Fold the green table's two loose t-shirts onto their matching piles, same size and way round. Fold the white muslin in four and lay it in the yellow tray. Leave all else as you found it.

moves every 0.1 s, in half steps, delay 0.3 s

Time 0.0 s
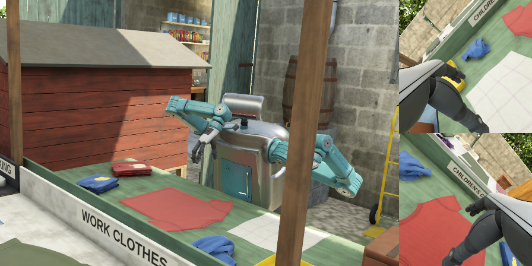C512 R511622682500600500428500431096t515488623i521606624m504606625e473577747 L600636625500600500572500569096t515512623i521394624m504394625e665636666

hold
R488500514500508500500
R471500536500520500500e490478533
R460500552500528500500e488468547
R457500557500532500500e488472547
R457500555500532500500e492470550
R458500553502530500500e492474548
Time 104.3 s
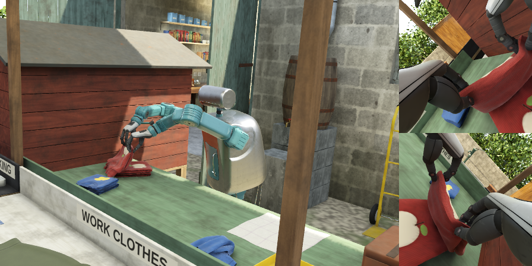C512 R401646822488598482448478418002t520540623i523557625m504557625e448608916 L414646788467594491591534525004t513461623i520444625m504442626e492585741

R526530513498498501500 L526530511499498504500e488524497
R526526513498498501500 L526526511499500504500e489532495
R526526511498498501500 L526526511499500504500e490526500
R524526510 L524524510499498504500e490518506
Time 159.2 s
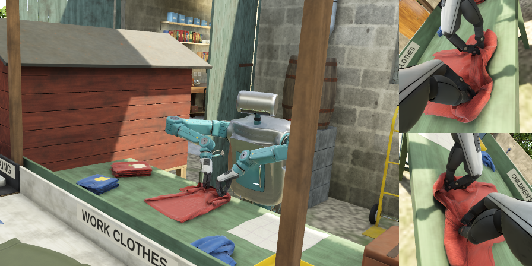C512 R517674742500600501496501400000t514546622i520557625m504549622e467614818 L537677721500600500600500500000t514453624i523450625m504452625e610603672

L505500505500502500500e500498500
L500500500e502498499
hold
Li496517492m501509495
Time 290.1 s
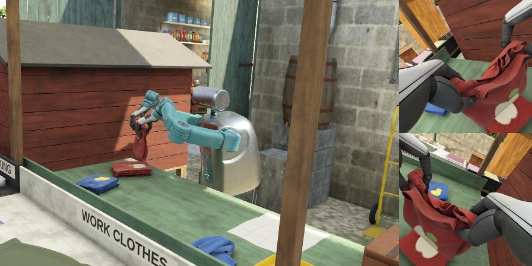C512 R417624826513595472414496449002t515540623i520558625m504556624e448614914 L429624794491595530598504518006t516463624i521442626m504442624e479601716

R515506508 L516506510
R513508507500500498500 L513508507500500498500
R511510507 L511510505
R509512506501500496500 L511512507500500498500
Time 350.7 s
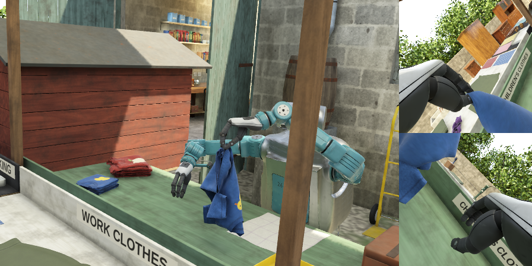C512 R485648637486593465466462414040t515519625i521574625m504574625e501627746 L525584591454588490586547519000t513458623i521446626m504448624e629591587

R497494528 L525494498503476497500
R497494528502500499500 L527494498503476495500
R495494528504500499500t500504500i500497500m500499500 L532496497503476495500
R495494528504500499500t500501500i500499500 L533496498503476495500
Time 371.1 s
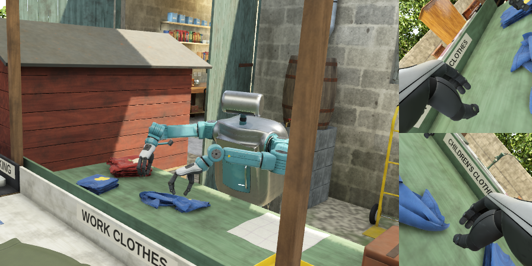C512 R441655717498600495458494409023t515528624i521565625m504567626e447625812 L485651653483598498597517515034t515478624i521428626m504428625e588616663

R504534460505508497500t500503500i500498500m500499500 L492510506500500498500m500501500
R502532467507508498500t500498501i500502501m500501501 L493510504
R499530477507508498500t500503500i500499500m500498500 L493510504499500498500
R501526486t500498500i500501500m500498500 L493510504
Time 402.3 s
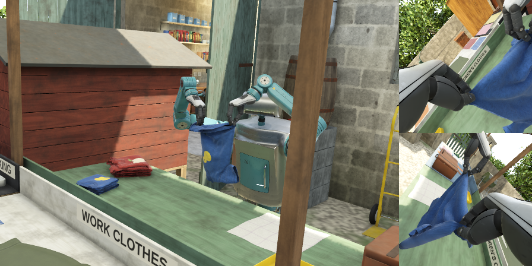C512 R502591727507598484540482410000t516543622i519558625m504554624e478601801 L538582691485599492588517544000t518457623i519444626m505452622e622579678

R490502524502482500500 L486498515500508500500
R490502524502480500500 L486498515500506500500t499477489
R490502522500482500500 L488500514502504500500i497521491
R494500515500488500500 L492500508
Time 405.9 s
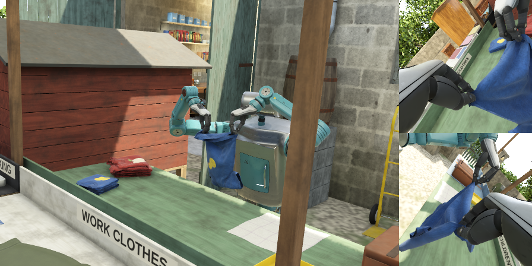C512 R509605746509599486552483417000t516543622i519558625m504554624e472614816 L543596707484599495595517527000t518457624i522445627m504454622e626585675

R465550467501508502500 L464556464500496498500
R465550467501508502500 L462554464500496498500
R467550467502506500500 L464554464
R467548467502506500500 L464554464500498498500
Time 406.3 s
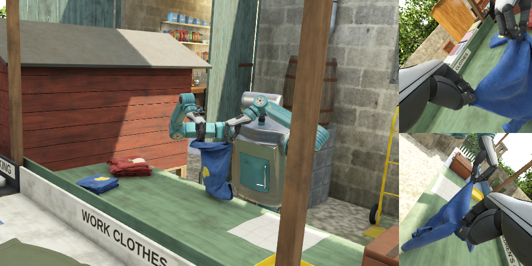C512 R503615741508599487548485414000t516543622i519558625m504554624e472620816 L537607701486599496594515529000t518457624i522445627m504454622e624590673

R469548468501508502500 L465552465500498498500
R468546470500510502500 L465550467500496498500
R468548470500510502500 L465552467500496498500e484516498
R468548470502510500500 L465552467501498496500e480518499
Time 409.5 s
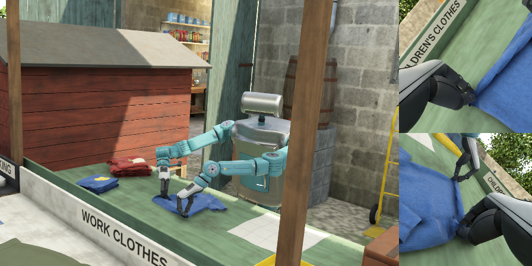C512 R466676705501598479506479402000t516543622i519558625m504554624e480646807 L491677658500600500591500540000t518457624i522445627m504454622e584624683

L498500500
hold
hold
hold
Rt502519492i501483493m500495498 L498500500t500479490i497520491m501501500
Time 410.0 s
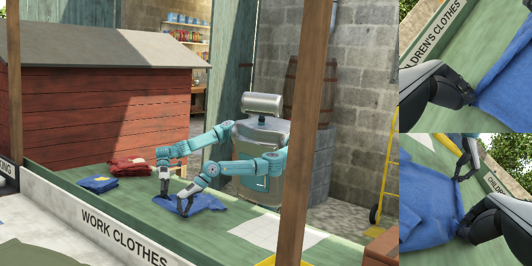C512 R466676705502598479506479402000t516543622i519558625m504554624e480646806 L491676658500600500591500540000t518457624i522445627m504454622e584624683

R498500501t501508497i501490497m500499500 L496500499t498488495i498512495m500497501
Rt499495501i501499499m500504501 L496500499t497505500i498495500m500488503
R498498501t498491502i500501500m500505501 L496498501t496505501i498499499m500492503
Rt498487502i500505500m500509501 L496498499t497512501i499493499m500487502
R500496500t499492501i500504500m500504501 L496498499t498507501i500498499m500496501
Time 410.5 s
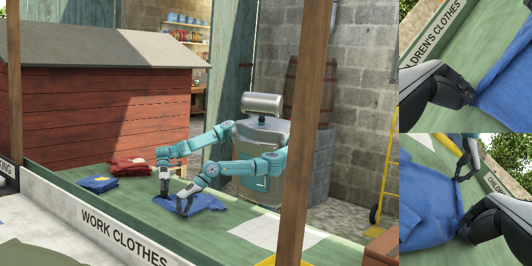C512 R466676705502598479506479402000t517543623i522558626m504554624e480646806 L491677658500600500591500541000t519457624i523445627m504453623e584624683

R500496500t500493500i500506500m500506500 L496498499t499508500i500493499m500493500
R500494502500502500500t500498500i500502500m500501500 L496498499t500502500i500499500m500499500
R498490501502508500500t500497500i500504500m500503500 L497494497500496500500t500506500i500493500m500494500
R498486500504512501500t500498500m500502500 L497490497500492500500t500502500i500498500m500498500
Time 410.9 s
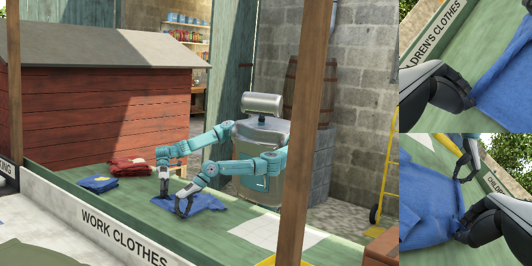C512 R465676705502598479506479402014t515532624i521561625m504562625e479645807 L490676658500600500591500540011t515466624i521440626m504440625e582624684

R496478499504516499500t500498500m500503500 L497484497500492500500t500506500i500494500m500494500
R494474501504516499500t500498500i500502500 L497480497500492500500t500502500i500498500m500498500
R492470498504516499500t500498500m500502500 L497476497500490500500t500505500i500496500m500495500
R492472498504516501500t500498500i500502500m500502500 L497476497500490500500t501502500i500498500m500498500
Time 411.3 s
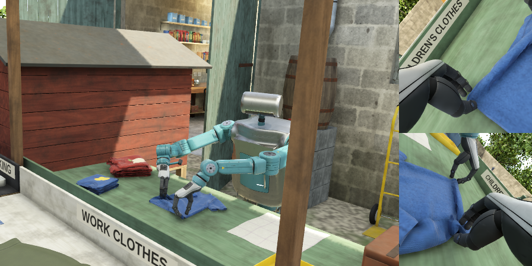C512 R465674706500598481502481402021t515529624i521565625m504565625e479644807 L489675657500600500590500543021t515471624i521435625m504435625e581623685

R492478498506516501500 L498480500500490500500t501504500i500497500m500497500
R491484496506516499500t500498500i500502500 L498484500500492500500m500498500
R489492493507520498500i500501500m500501500 L498486500500494500500t500502500
R487498493507524498500t500498500i500501500m500501500 L500490500500494500500i500499500
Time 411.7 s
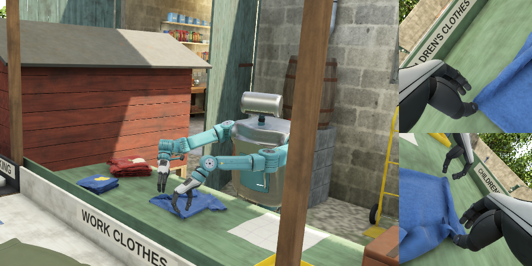C512 R463668706499599484489484402025t515527624i521567625m504567625e478641806 L488670657500600500587500549029t515475624i521431625m504431625e580621686

R484500490509526498500i500501500m500501500 L500492502500494500500
R483500487509524498500t501498500i500502500m500502500 L500492502500496500500
R481498487509524498500i500501500 L501494502500496500500
R479500486509526496500t500498500i500501500 L501496502500496500500
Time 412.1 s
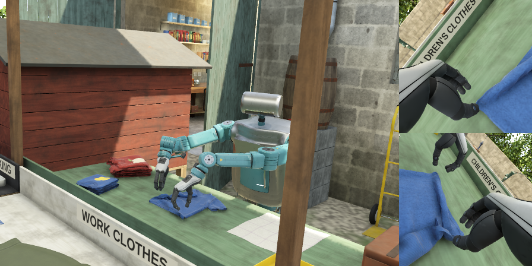C512 R461666705498599489474489404028t515525624i521569625m504569625e479638802 L488667657500600500584500554033t515477624i521429625m504429625e579619686

R476500482509526496500t500499500i500501500m500501500 L501496502500496500500
R478500482507524498500 L501498504500496500500
R486500488504514499500
R495500497
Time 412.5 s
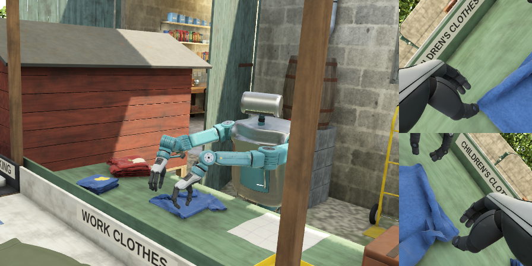C512 R457666702499600496456496410032t515523624i521570625m504570625e481635795 L488666657500600500582500557033t515477624i521429625m504429625e580618686

hold
hold
R501516494500506500500t500499500i500501500m500501500 L501514502t500501500i500499500m500499500e500498498
R502530490502510499500t500498500 L501530502500500498500t500502500
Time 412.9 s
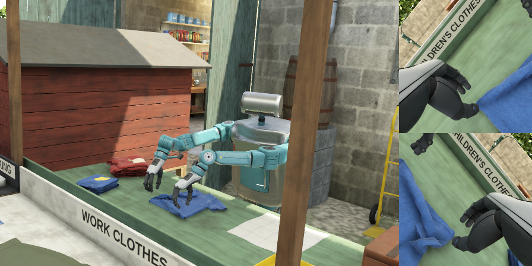C512 R454666700501600500446501416033t515523624i521571625m504571625e483632789 L488666658500600500581500558033t515477624i521429625m504429625e580618686

R504534491502510499500i500501500m500501500 L501534502503500497500i500499500m500499500
R504530493502512499500t500498500i500502500m500502500 L501532502i500498500m500498500
R501526494502512499500 L501526504503500497500t500501500
R501524494502512499500t500498500m500502500 L500524502t500502500m500498500
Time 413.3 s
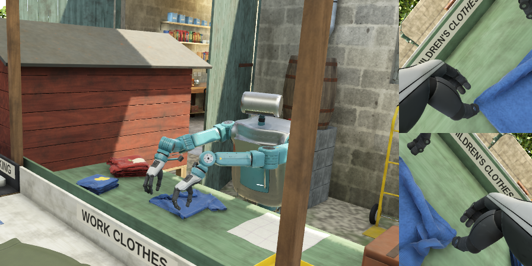C512 R454669699501600501443501418034t515522624i521572625m504572625e484633788 L489668658501600500581499558035t515478624i521428625m504428625e580618686

R501522496502512499500 L500522502500500498500i500499500
R500518498502510499500 L500518500503500497500t500501500
R500514498502506499500 L500514500
R500514500502502499500 L500512502
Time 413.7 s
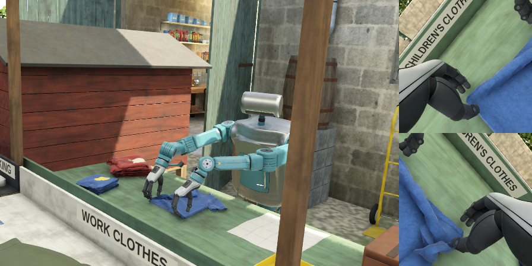C512 R454675698502600503436503423038t515521624i521573625m504574625e487635785 L489675659503600502581496558038t515479624i521427625m504426625e578621688

R500510500502500499500 L500510498500498498500
R500506500502500499500t500501500 L500508498t500498500i500502500m500502500
R500504500t501505500i500497500m500498500 L500504502500500498500t500496500
R500504500502500499500t501509499i499495499m500497499 L500504502t501492499i500505499m500503499
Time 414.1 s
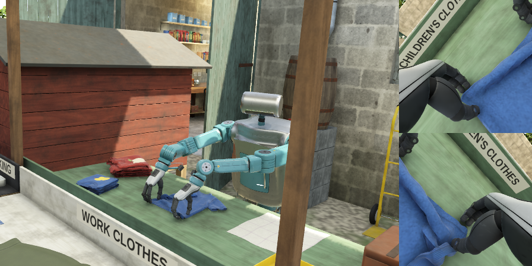C512 R454678697504600504433506426039t515520624i521574625m504574625e489635783 L489678659505600504581494558040t515480624i521426625m504426625e577623689

Rt501514497i499490498m500495498 L500504500503500497500t501486497i500509498m500505498
R500504502503500497500t501518495i499487497m500493498 Li500509499m500505499
R501502502t501515496i500490498m500494499 L502502500t501487497i499510498m500506499
R504500501502500499500t501511497i500492498m500494499 L503502503500500498500t501490497i499508498m500505499
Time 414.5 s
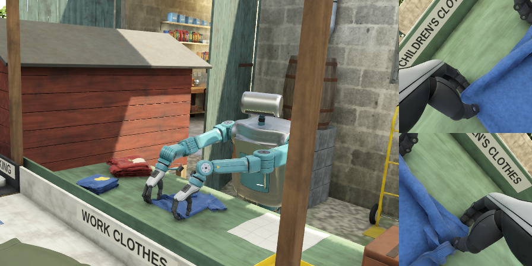C512 R455679697505600506433507426034t515524624i521572625m504573625e489635782 L489679659506600504581493558034t515477624i521428625m504428625e576624690

R504500501502500499500t500505499i500495499m500496500 L503500503503500497500t500492498i500507498m500505499
R501500502i500497500m500496500 L501500502i500504500m500504500
R501500502500500498500t500501500 L501500502500500498500t500498500
R501502502502500499500t500501501m500497500 L504500501500500498500t500498500i500502500m500503500
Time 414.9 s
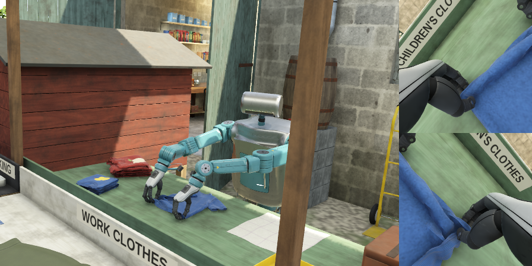C512 R455680698506600507433510427006t517541620i521559622m504565623e490635782 L489679659508600505581491558009t517461621i520440623m504435624e575624691

R503500503502500499500 L504500501
R503500503502500499500t500503500i500496500m500497500 L503500503502500499500t500497500i500503500m500503500
R501502502 L503500503503500497500
R501502502502500499500t500506499i500494499m500497500 Lt500495499i500505499m500503500
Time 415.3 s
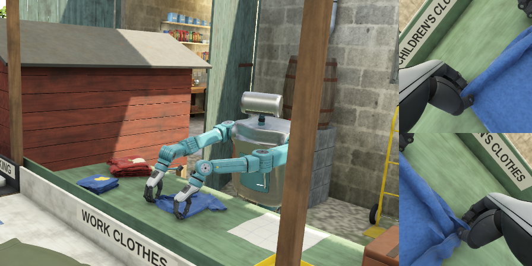C512 R455680698508599508433511427004t516541620i521558623m504562623e490634781 L490679660509599507581489558003t517458620i521443623m504439623e575624691

R503502505503500497500t500507498m500497499 L501502502500500498500t500493498i500506498m500503499
Rt501509497i500493498m500496499 L503502503500500498500t500491497i500508497m500504499
R501502502t501510496i499492497m500496499 L503502503501500496500t500490496i499509497m500504499
R501504502502500499500t501513495i499490496m501495499 Lt501487495i499511496m500505499
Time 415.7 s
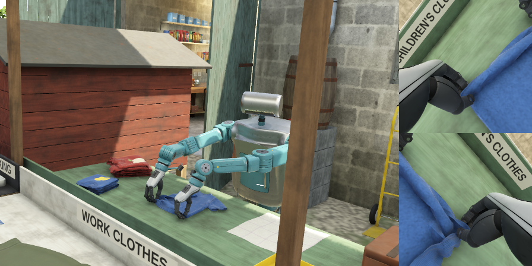C512 R456679699508599510433513427002t516541622i521557624m504559624e490634781 L491679660511599508580487558001t517458621i521443624m504441624e574623692

R501504502t501516493i499488495m501494498 L502502500502500499500t501484493i499513495m501505498
R502502500503500497500t502517493i500487495m501494498 L502502500502500499500t501483493i500514495m501505498
Rt502518492i500486494m500493497 L502502500503500497500t501482492i499515494m501506498
R502502500502500499500t502519491i499485494 Lm500506498
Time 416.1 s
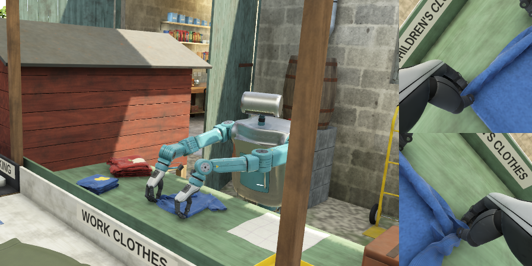C512 R456679699510599511433515427001t516542622i520557624m504558624e490634781 L491679661513599508580485558000t517458621i521443624m504443624e574623692

Rm500493497 Lt501481492i499516494
hold
Lm500506497
Rt502520491i500484494 Lt501480491i499517493m500507497
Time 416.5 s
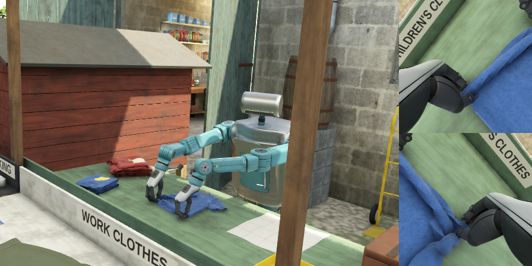C512 R457679700511599512434517427000t517542622i521557624m504557624e490633780 L491679661514599510580483558000t516457622i520443624m505445624e573623693

Rm500493497
hold
hold
Rt501521491i498484493m501493497
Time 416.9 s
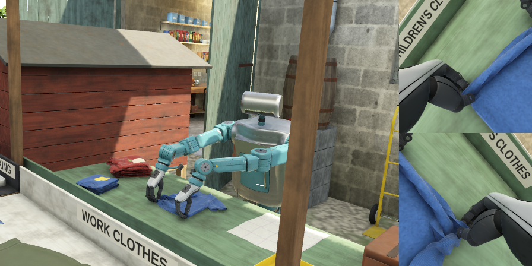C512 R457679700511599513434517427000t517542622i521556625m504557624e491633780 L492679661514599510580483558000t517458622i521443625m504445624e573623693

R500500500 L500502502m501507497
R500488502498498501500 L501488502498500501500
R499472504495498505500i500483493 L503472505497500505500
R503458505495498505500m500493497e480488524 L506458508496500507500i498518493
R507454506495496505500t502521490 L510454511496500507500
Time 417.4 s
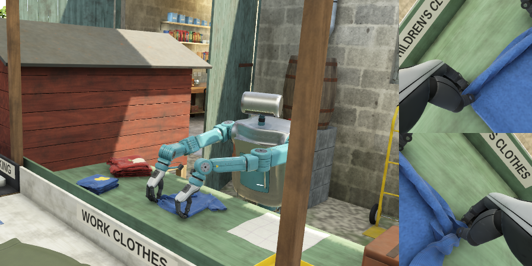C512 R457679700512599513434517427000t516542622i520556625m504555624e491633780 L492679661514599510580483558000t517458622i521443625m504445624e573623693

R508452508495496505500 L514454512497500505500t501479490i499518492
R510450509495496505500m501493497 L515450514495500505500m500507497e533466473
R514444512495498505500 L517444516497502505500
R517440516493496502500t501522490 L520438519497502505500
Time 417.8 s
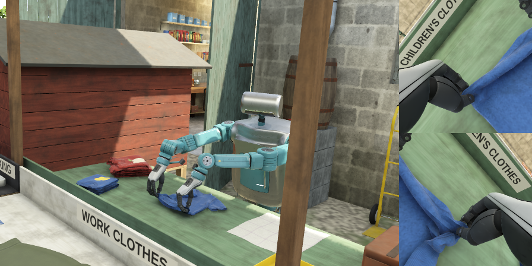C512 R458671701508599509435512425000t517542623i521556625m504555624e486632784 L493671662510599507580488558000t516458622i519443625m505446624e580619686

R521434522493496502500 L525434523497502505500t502478490
R528430528495496505500 L531428526497502505500
R534426531495496505500i498482492 L534424529497502505500
R537422534495496503500 L535422531497502505500e540456487
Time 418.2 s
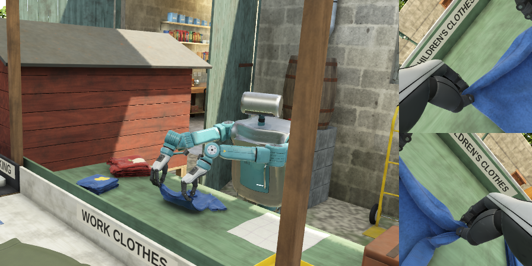C512 R460660703504600505436506423000t517542623i522556625m504555624e483629789 L496659666505600504581494558000t516458622i519443625m504446624e587612680

R538422536495496503500 L537422534497502505500e537454491
R540420537495496503500 L539422534497502505500
R538424536495496503500 L539424534497502505500
R537424534495496503500e493462513 L537424534497502505500
